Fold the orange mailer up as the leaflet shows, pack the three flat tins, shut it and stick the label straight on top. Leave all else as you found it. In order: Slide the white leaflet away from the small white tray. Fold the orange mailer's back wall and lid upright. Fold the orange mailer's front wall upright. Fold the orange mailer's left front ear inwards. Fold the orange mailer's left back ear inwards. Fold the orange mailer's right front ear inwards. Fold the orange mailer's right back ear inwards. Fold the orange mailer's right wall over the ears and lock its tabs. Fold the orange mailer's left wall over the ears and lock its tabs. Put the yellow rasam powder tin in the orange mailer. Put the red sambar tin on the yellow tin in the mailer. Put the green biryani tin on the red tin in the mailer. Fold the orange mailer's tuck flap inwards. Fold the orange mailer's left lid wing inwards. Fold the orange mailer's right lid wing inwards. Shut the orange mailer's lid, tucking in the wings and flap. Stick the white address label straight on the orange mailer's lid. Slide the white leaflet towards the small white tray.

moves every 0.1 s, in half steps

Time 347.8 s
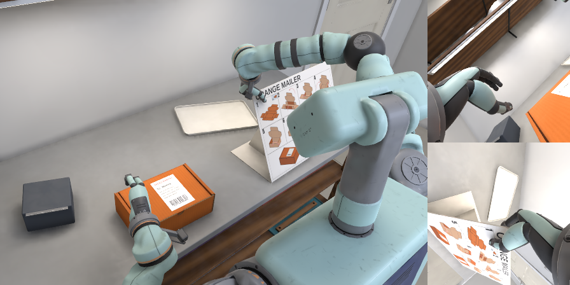C539 R553657499575565515444549566005t512528604i517544606m503547604e598588453 L470672406466562571526579444039t512487605i517434605m503434605e471687294

Rt500485500i500521499m500515500
Rt500483501i500520500m500518501
Ri500513500m500514500
Rt500495500
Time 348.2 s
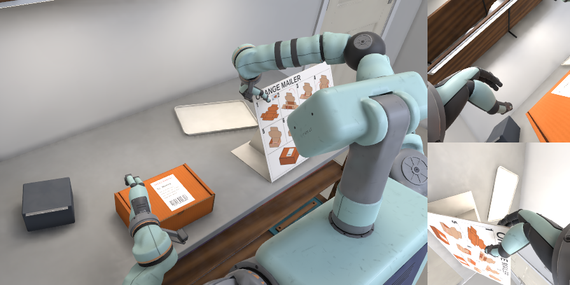C539 R553657499575565515444549566044t512510605i517567605m503566605e598588453 L470672406466562571526579444039t512487605i517434605m503434605e471687294

Ri500502500
Rm501501500
hold
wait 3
R499494497
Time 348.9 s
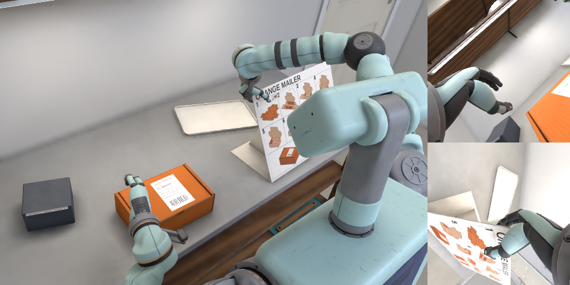C539 R553657499575565515444549566047t512510604i517569605m504569605e598588453 L470672406466562571526579444039t512487605i517434605m503434605e471687294

R481480494
R463462490
R451452487
R445448482
